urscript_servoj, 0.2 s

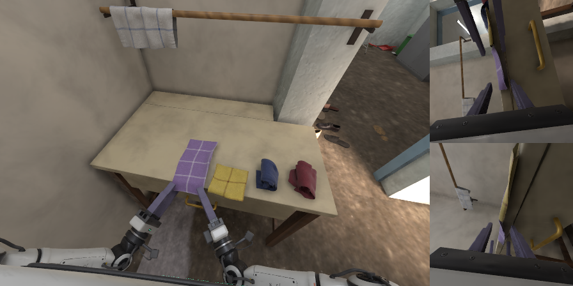R joints 19 15 -95 77 -91 -60 32, 396 83 780, 85 52 5, 7 -2 -100, 52. L joints 17 46 -92 78 -109 -71 64, 410 195 770, 88 -45 12, 13 -1 -99, 52. Torso joints 390. Base. Head 6 49. Camera 148 8 1356, 66 7 -75, 10 -100 0
servoj([0.3318, 0.2695, -1.6578, 1.3508, -1.5952, -1.0550, 0.5571]) # right
rq_move(152) # right
servoj([0.2951, 0.8105, -1.6115, 1.3671, -1.8940, -1.2451, 1.1154]) # left
rq_move(151) # left
set_torso([0.390])
set_base([0.000, 0.000, 0.0000])
set_head([0.0993, 0.8501])

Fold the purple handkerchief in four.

servoj([0.3316, 0.2706, -1.6572, 1.3539, -1.5940, -1.0547, 0.5546]) # right
servoj([0.2953, 0.8148, -1.6112, 1.3731, -1.8934, -1.2441, 1.1139]) # left
set_base([0.000, 0.000, 0.0002])
